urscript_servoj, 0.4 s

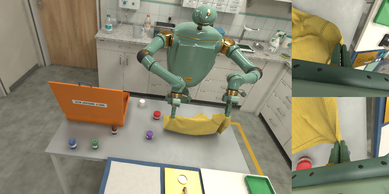R joints 88 31 -100 90 -144 76 -42, 596 -154 158, 46 0 -89, 89 -2 46, 3. L joints 79 32 -72 90 85 -100 -5, 606 162 233, 45 -1 -89, 89 0 45, 4. Torso joints 371. Base. Camera 1435 -366 941, -79 3 -62, -5 99 11
servoj([1.5440, 0.5476, -1.7391, 1.5665, -2.5066, 1.3308, -0.7322]) # right
rq_move(247) # right
servoj([1.3760, 0.5574, -1.2505, 1.5779, 1.4838, -1.7379, -0.0871]) # left
rq_move(246) # left
set_torso([0.371])
set_base([0.000, 0.000, 0.0000])

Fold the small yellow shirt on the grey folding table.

servoj([1.5294, 0.5394, -1.7393, 1.5450, -2.5266, 1.3064, -0.7209]) # right
rq_move(255) # right
servoj([1.3607, 0.5537, -1.2454, 1.5594, 1.4481, -1.6999, -0.1138]) # left
rq_move(247) # left
set_base([0.000, 0.000, 0.0001])
